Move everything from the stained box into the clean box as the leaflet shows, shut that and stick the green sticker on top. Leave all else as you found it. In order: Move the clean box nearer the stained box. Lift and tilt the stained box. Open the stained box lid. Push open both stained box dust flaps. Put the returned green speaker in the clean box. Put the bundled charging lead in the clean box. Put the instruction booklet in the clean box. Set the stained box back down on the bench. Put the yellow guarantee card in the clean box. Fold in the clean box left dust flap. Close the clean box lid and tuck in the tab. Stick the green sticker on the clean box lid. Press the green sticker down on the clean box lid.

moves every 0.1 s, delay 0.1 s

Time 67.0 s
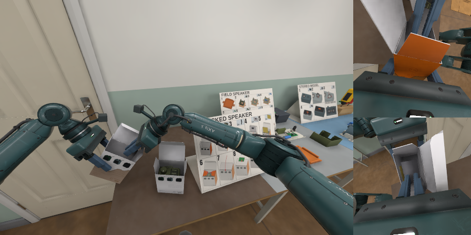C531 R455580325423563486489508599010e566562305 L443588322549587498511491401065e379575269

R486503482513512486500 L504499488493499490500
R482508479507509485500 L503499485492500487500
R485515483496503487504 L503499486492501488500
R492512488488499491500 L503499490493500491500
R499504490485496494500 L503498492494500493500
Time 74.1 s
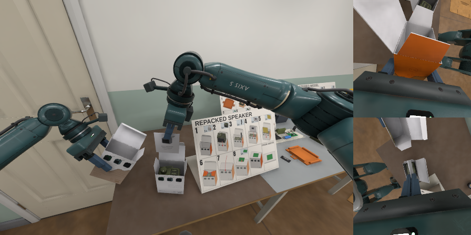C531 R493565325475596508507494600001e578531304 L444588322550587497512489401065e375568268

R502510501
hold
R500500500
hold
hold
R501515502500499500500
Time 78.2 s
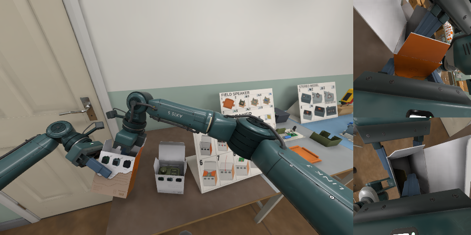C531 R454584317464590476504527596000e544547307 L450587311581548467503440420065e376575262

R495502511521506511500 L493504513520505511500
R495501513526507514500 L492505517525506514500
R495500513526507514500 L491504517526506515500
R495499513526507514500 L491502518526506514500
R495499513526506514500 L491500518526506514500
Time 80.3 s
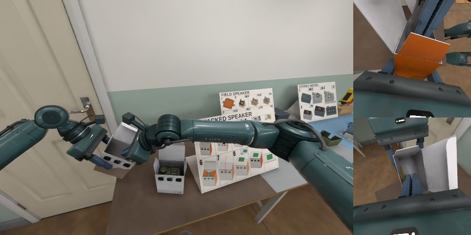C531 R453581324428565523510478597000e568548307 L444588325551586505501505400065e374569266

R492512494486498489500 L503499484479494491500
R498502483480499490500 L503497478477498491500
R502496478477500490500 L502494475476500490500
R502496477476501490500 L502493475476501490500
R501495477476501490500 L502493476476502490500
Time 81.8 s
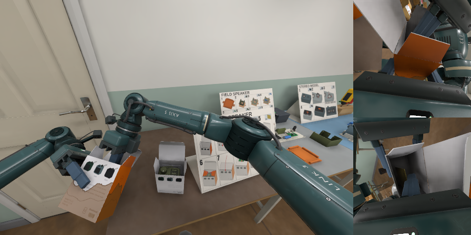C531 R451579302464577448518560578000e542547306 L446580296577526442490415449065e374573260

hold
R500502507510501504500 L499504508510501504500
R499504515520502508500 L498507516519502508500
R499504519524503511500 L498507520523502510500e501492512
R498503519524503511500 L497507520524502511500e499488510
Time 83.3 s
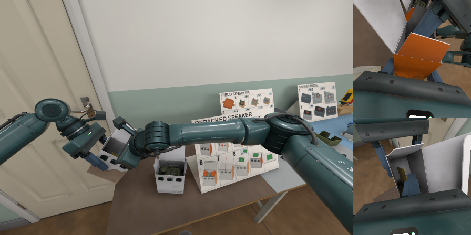C531 R450583325429562533521473594000e564545307 L443585322546589498501497400065e375567269

R500498507507505504500 L499499508507504504500
R500499504504503503500 L499499503504503503500
R501499503503502502500 L500499501
R502500504
L500500500500500500500
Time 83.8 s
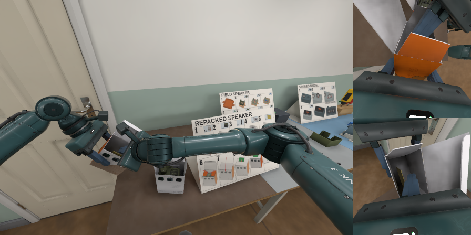C531 R450582328428552546529463588000e565551307 L442584326539592508495511401065e376566271

R500500501
hold
hold
R503498499494494500500 L500501500498498500500
R506495497489488500500 L499501501495496500500
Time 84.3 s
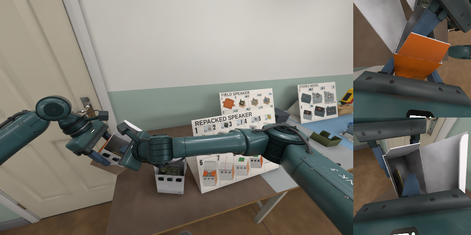C531 R450582328427552545528463589000e565552307 L442584326539592508495510401065e376566271

R509493497486486502500 L499500501494495499500
R509493495485485503512e516489498 L500500501495495499500
R508495492484485503500e515506497 L500501501497497500500
R507498488484485504500 L500501501498498500500
R505499489489489503500
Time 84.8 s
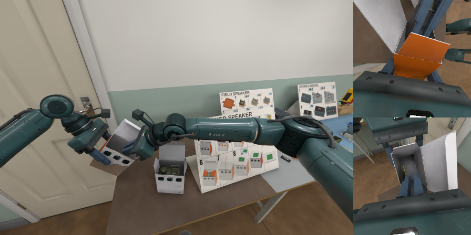C531 R454579326418556510505490599012e573546306 L442585326540592503503502400065e377567273

R502500494495494501500
hold
hold
hold
R495506499
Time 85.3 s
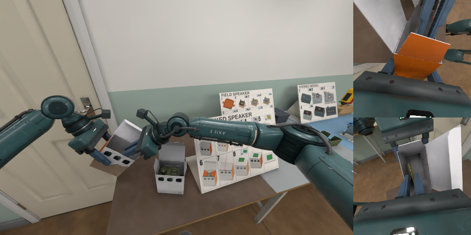C531 R455579324416555500498497600012e574551305 L442585326540592503503502400065e377567273

R491511499500501499497 L500500500499500500500
R491511500
R495507501501501500500 L500500500500500500500
R496506501
R495506500501501500500
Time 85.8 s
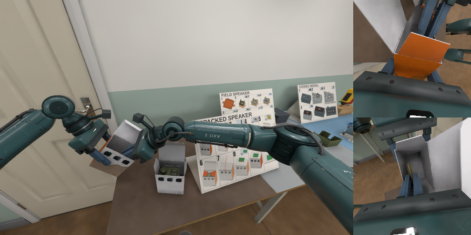C531 R452583324417555501499496600008e571552306 L442585326539592503504501400065e377567273

R495505500
hold
hold
R498500500500500500492
hold
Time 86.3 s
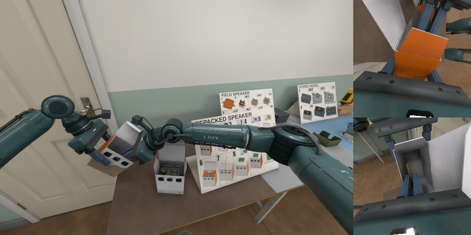C531 R451585324417555502499496600008e570552306 L441585326539592502503501400065e377567273

R498500500
L502499499
hold
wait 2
R499501501
R499502502500501500510
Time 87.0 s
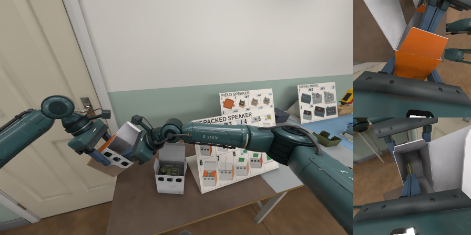C531 R451585324417555502499496600000e570552306 L442585326539592503503501400065e377567273

R499502501500501500509
hold
hold
R500500500500500501500
R499501500500500504500
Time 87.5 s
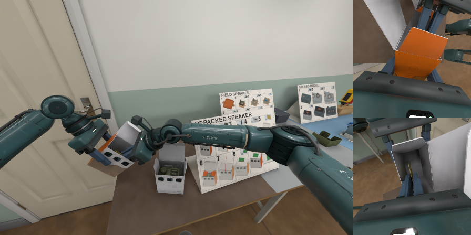C531 R451585324417555502500496600008e570552306 L442585326540592502503501400065e377567273

R497503500500499507500
R497504500500499508500
R497504501500500507500
R498503501500501504500
hold
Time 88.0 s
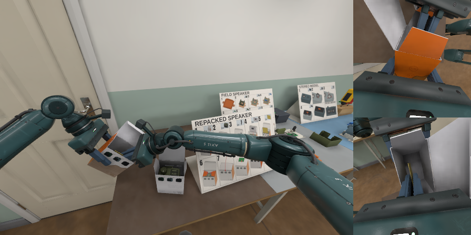C531 R449587324411545502500496600008e571560305 L442585326540592502503501400065e377567273

hold
hold
R500500500500500500492
hold
hold
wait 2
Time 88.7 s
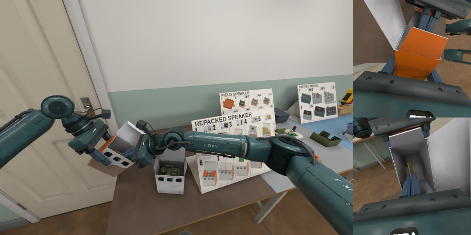C531 R449587324411545502500496600000e571560305 L442585326540592503503501400065e377567273

hold
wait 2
R510489499500499500500
R520478500
R528470502
R531468503499499500500
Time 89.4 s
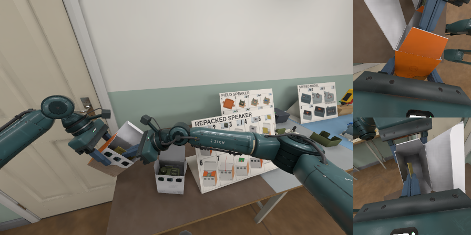C531 R455581324411545501499496600000e575558304 L442585326540592502503501400065e377567273

R535465504498498500500
R538463504498498500500
R538465503499498498500
R536470501499499495500
R528480498499500487500
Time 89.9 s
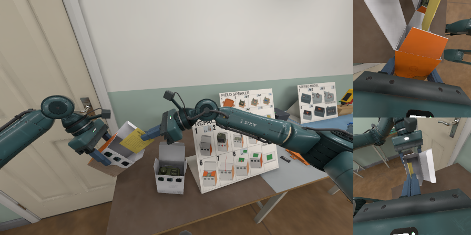C531 R474563326412547498497498600000e590552300 L442585326540592502503501400065e377567273

R519491496499502479500
R513498494499503474500e488451503
R512501494499503473500
R512502494499503474500
R512504494499503474500
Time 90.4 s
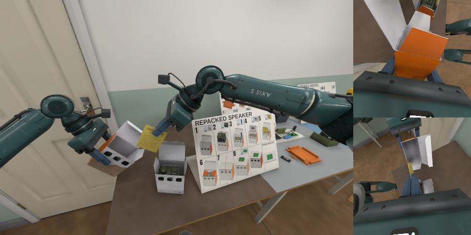C531 R484558324437578500501501600000e589531299 L442585326540592502503501400065e377567273

R513507494499503474500
R515512494498502476500
R518525495495501483500
R519534497493501490500
R514526498495500496500
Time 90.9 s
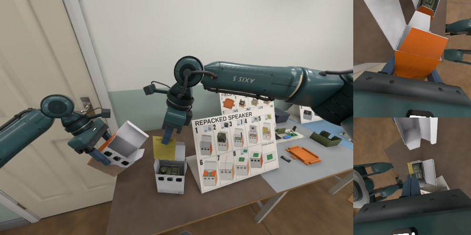C531 R492567321472596497506505600000e579519300 L442585326540592503503501400065e377567273

R506511499498500499500
hold
hold
hold
R500514498
R500527495500501500500
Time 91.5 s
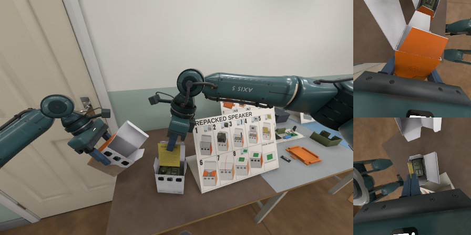C531 R494571320474596494506508599000e580522301 L442585326540592502503501400065e377567273

R501528492
R500519491502501500500
R499516493503500500500e501501500
R499517496503500500500e501501500
R500520498503500500500
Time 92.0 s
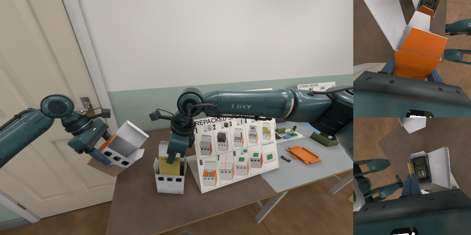C531 R494583317474596496507506600000e582526302 L442585326540592503503501400065e377567273

R500523498503500500500
R500528499502500500500
R500530499502500500510
R500520499501500500509
hold
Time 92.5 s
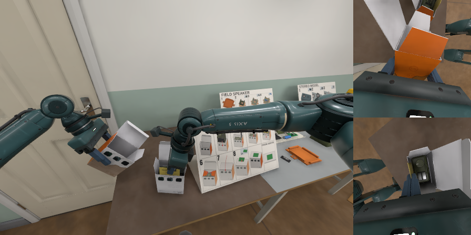C531 R494597316474597501507501600001e582531302 L442585326540592502503501400065e377567273

hold
hold
hold
R502480501501504501500 L502508516501498490500
R503463501502509503500 L504516532502496480500
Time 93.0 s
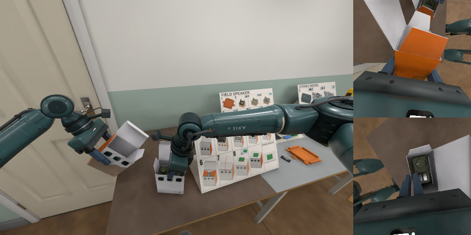C531 R494598316474597501507501600008e582532303 L442585326540592503503501400065e377567273

R502467502503517506500 L503520538503495475500
R500482503504524509500 L503519539504494475500
R500490504505529511500e514487491 L503520541504493474500
R500492504505530512500 L503520543504494474500
R500493504505530512500 L502520542504494474500
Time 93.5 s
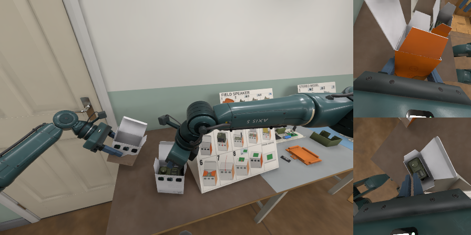C531 R495586317467593515535498594008e588524298 L444593343570571510512502401065e381578271

R501495504505530511540 L502520539504494475500
R501495503504530511540 L501525532504495479500
R501495503504529511540 L501529524503496485500
R502496504505529511540 L501526514501497492500
R503496503505530511540 L501520505
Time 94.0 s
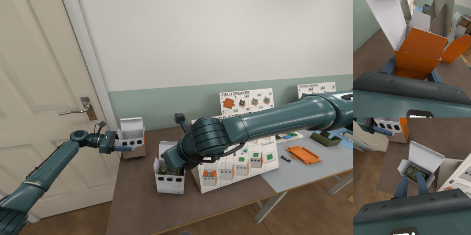C531 R496583318465583543579502561024e588522298 L445605362592535520521500402065e395591277

R503496502505530512540e481502508 L501513500
R503496502505530512540e478502509 L500508500500500500515
R503496503504529511540e476503509 L500503500
R503497502503526510540e477505508
R502498501502517506537
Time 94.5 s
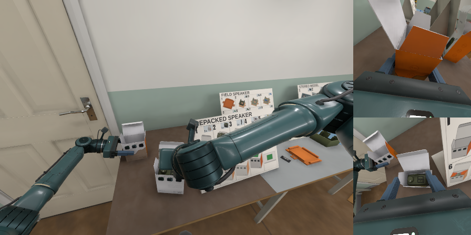C531 R497581320481571568598519508073e578524302 L445613365593530522523500403076e398593278

R501499500501507502500
R501500500
hold
hold
hold
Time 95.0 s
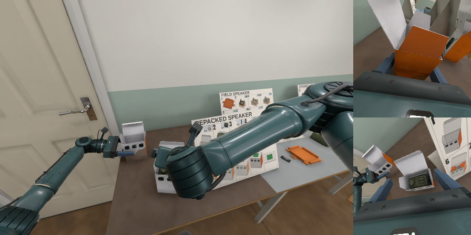C531 R498580320488569572597524493110e574525303 L445613365593530522523500403080e398593278

R501508506 L488496497
R501517511 L475492494
R501522510 L470490493
R500522505 L471487493
R500515501 L474473494
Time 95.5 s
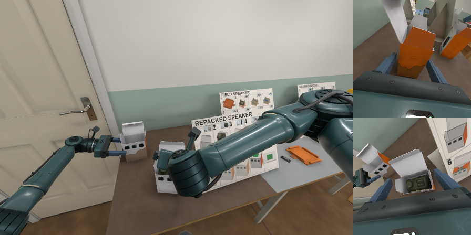C531 R498587324488569572597524493110e575529304 L435610362593531522523500403080e394591276

R497507500e495500501 L479458494
R489502500 L488451493500501501500
R481502501500500498500 L498452493499502502500
R485505501499500493500 L514456491498504504500
R493507500499500489500 L529462488497505507500
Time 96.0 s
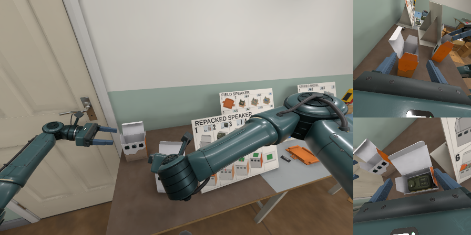C531 R493591324490569572597522493110e569531306 L429588359592533520522499402080e387584274

R499507499500500486500 L541471485497506509500
R500507499500500486465 L546480483497507509466
R502506498501500490500 L547488482496508510500
R504504497502500495500 L547492482496508510500
R505503497503500498500 L547494482496507510500
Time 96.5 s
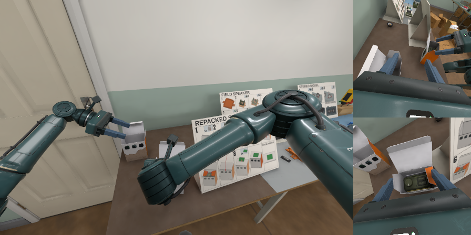C531 R493594324504569572600501493092e558530306 L451576350587550507510496401065e387579279

R505503496504500499462 L547494482496507510500
R503504495505500500500 L546494483496507510500
R501504495505500500500 L546494483496508510500
R500504494505500500500 L547495482496508510500
R500503495505500500500 L544495483496507509500
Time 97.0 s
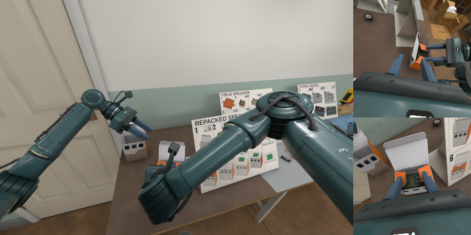C531 R495596322505564577600500493052e555531307 L473573342577564493499490400046e396576291

R500503497 L529496488497504506500
R500501499501500500500 L512498495
hold
hold
hold
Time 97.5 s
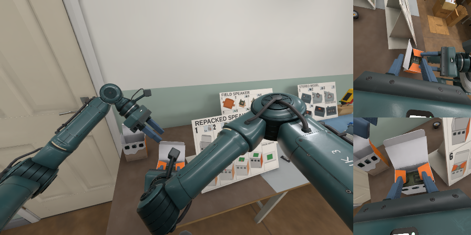C531 R495597320505560580600500493050e553532307 L486572336570570486494486401046e404573298

L510504500500501500500
L519512500500502500500
L516525499
L507535498
L501529498
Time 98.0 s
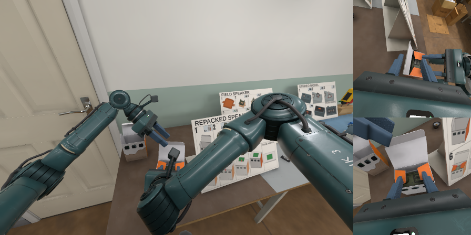C531 R495596320505560580600500493050e553532307 L492579336570570484492486401046e407576299

L500516496
L502504484
L503499472500500500494
L505498469
L507501473500500500493
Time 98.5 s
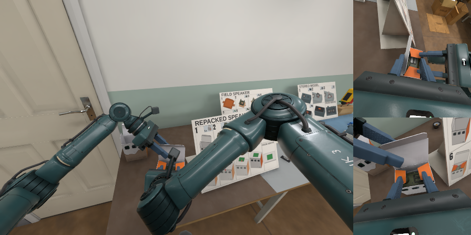C531 R495596321505560580600500493050e553532307 L493585328570570485492486401040e404581294

L508506477
R500500497e496496499 L507509481
R502499484498500500500e491486497 L504507489
R507498472495500500500e492485496
R519497471491501500500e512490499
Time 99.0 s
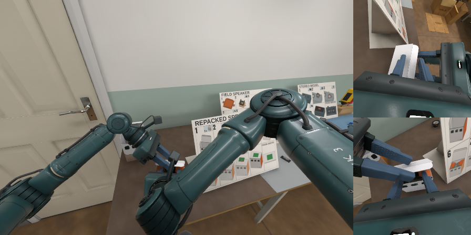C531 R495596316505562578600500494050e551530306 L496587318570570485492486401034e402584290

R531496479488502501500e535494500 L501501500500500500512
R539490486486502501500e551490496 L501505500499500501500
R538486491486502501500 L500508498497500501500
R524489495490502501500 L500508498
R509496499 L500506498
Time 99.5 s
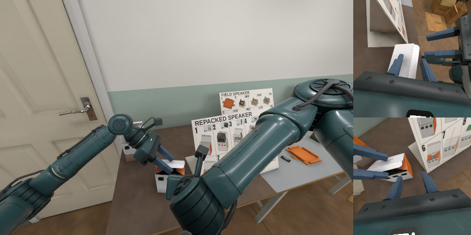C531 R512592307506578563600500490050e569524304 L496589318570570483492484402046e402584290

R501500500
L499501500
hold
hold
hold
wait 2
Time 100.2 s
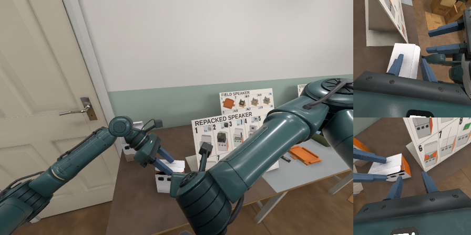C531 R512591306506579561599500490050e573524303 L496591318569570483492484402046e401585289

R500500501
hold
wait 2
L501502503504500499500
L501504506509500499500
L500505506514500499500
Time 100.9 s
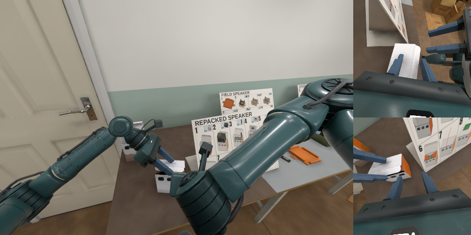C531 R512591307506579561599500490050e573524303 L496591318570570484492486401046e401585289

L500505505516500499500
L500506505515500499500
L500507505510500500500
L500506503502500500500
L500505501496500500500
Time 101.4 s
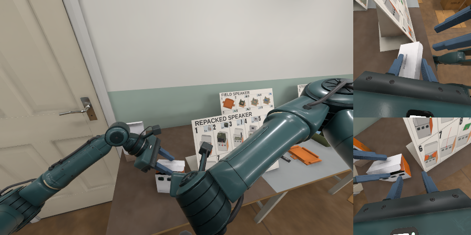C531 R512591307506579561599500490050e573524303 L496594321571570502492510401046e398587285

L500505500493500501500
L500504499493500501500
L500501500495500500500
L500501499497500500500
L500501493500500500500
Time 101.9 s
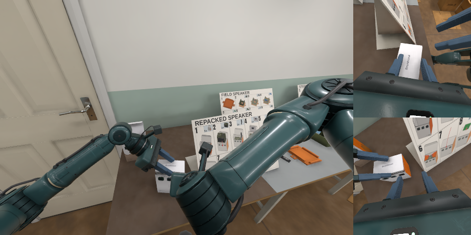C531 R512591307506579561599500490050e573524303 L496595321571570495492501400046e400587286

L499500485503500500500
L498499482506500500500
L499499483506500500500e488497491
L499499489504500500500e492497494
hold
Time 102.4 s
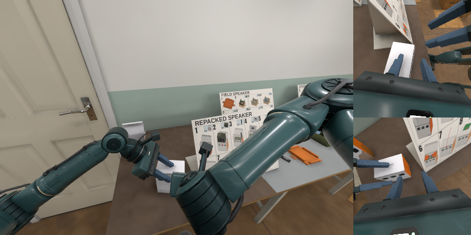C531 R512591307506579561599500490050e573524303 L496595314571571500492507401046e396587283

hold
hold
R515489518503491495490 L500502497
R530478535507483491500 L500504495
R538474541508480490500e565481466 L501505495
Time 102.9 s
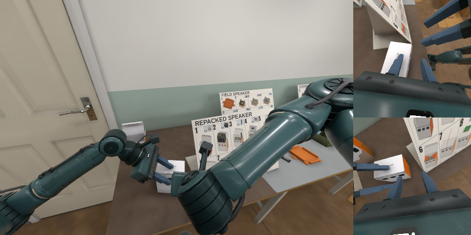C531 R515590309505578563600498494049e578522302 L495596313571570500492509401046e395587282

R537477538508480490500e561487461 L501505497
R541480535509479489500e563496454
R547484531510477488500e565505445 L499500499
R552489524510475487500 L494486500498500500500
R553493517510475486500 L487469501497500500460
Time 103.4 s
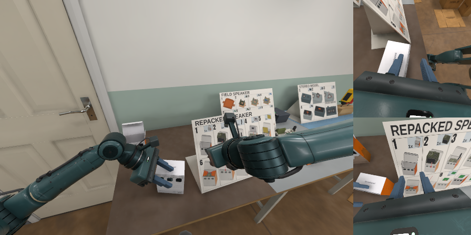C531 R536579329492567573592477531040e611518279 L495596311571570501492509401046e394587280

R552497511509476487500e546537428 L478463502497500501460
R551501507508477487500 L472467502498500500460
R546502504508480489500 L480480501
R541502503507482490500 L492492500
R537503502506483491500
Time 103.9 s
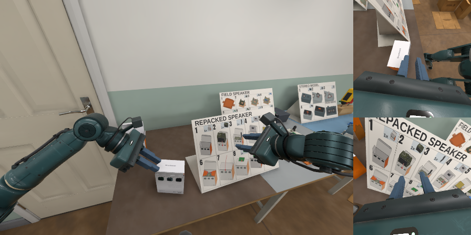C531 R563577334473559576565453560040e633535243 L485581312571570498492506400014e388579281

R536504502506483491500 L500501500
R535504501506483491500
R532503501506484492500
R522501501505489495500
R509500500502495497500
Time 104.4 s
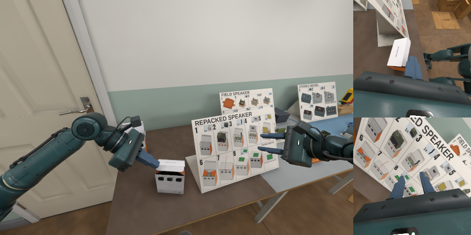C531 R581578335459555572537438569040e634546227 L485581312571570498492505400000e388579281

hold
hold
hold
R500501500
hold
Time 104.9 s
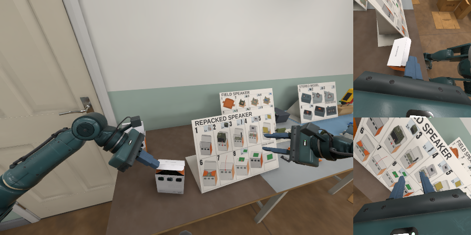C531 R584578335457555571533436569040e634546226 L485581312571570498492505400000e388579281

hold
hold
hold
L505501503499500501540
L509503506497500501540
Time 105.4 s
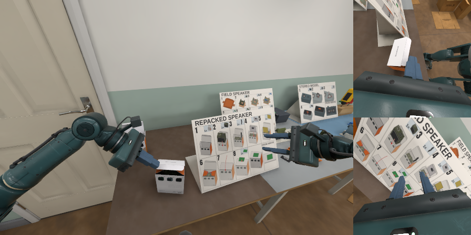C531 R584579335457555571533436569040e634546226 L485581312571570498492505400000e388579281

L511503508497500500540
L510503507497500500533
L510503506497500500500
L511503506497500500500
L511506507497500500500
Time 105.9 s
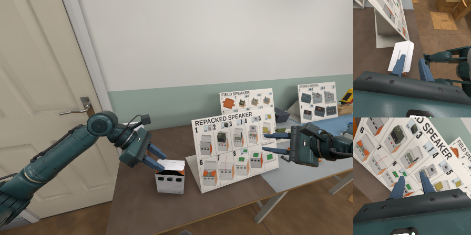C531 R584579335457555571533436569040e634546226 L490583315571571494492500400040e394581286

L511510507496500500500
L510515505495500501500
L508518503496500501500
L505513502497499500500
hold
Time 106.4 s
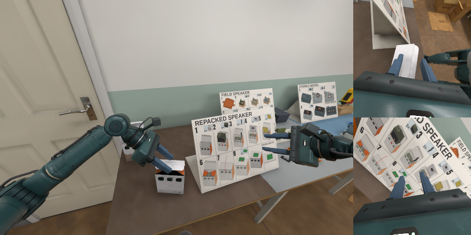C531 R584579335457555571533436569040e634546226 L495589318570571489492492401046e400583289

L500500500500500500500
hold
hold
L500503503501500500500
L500506506503500500500
